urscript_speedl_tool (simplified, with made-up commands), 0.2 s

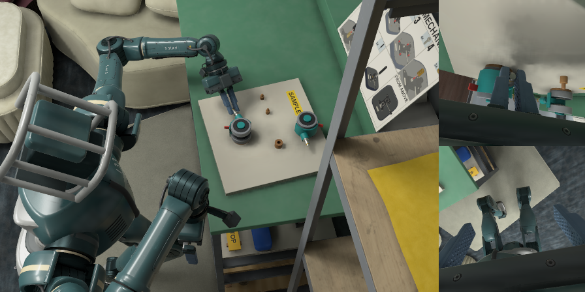R -84 1047 444, 0 100 0, -11 0 -99, 110. L 1 1285 954, 34 70 -63, 88 0 48, 9. Base. Camera 1337, -3 84 54, 100 3 0

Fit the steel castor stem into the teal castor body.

right: speedl(in_tool([0.000, 0.000, 0.000, 0.00, 0.00, 0.00]), a=5)
right: rq_move(0)
left: speedl(in_tool([-0.020, -0.002, 0.021, 0.00, 0.00, 0.00]), a=5)
left: rq_move(254)
set_base([0.000, 0.000, 0.00])
